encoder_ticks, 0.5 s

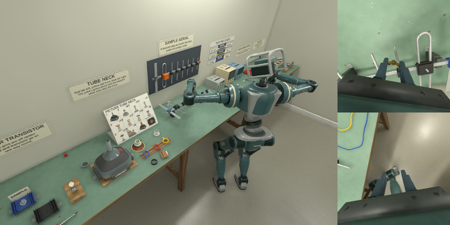R joints 91 80 -85 127 -86 95 -111, 341 -323 185, 0 0 -100, -37 -93 0, 40. L joints 93 94 -97 114 -92 86 28, 337 456 138, 1 0 -100, -14 99 -1, 31. Torso joints 349. Base. Camera -1095 842 1113, 79 -10 -60, -12 -99 1
3086,2957,1078,3495,1069,3123,790,40,3108,3121,950,3346,1007,3031,2364,31,349,0,0,2048

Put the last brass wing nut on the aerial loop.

3086,2956,1078,3495,1069,3124,790,40,3086,3142,989,3126,1023,3044,2402,22,349,0,0,2048
